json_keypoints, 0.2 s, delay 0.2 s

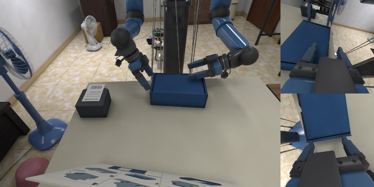R 467 -92 883, -2 46 -89, 100 4 0, 94. L 398 94 895, 1 -93 -37, -100 -4 7, 70. Base. Camera 1053 27 1323, -73 -21 -65, -20 98 -8
{"right": {"points": [469.5, -146.8, 989.4, 410.0, -93.8, 883.1, 523.9, -89.5, 882.6]}, "left": {"points": [396.5, 205.6, 938.9, 353.2, 92.0, 898.1, 443.3, 96.1, 891.4]}, "base": [0.0, 0.0, 0.000]}

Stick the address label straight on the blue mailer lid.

{"right": {"points": [471.1, -203.2, 1015.7, 430.2, -126.9, 924.8, 502.9, -136.0, 914.5]}, "left": {"points": [401.5, 201.0, 992.9, 396.9, 90.8, 939.2, 444.6, 104.5, 930.7]}, "base": [-0.1, 0.1, 0.000]}
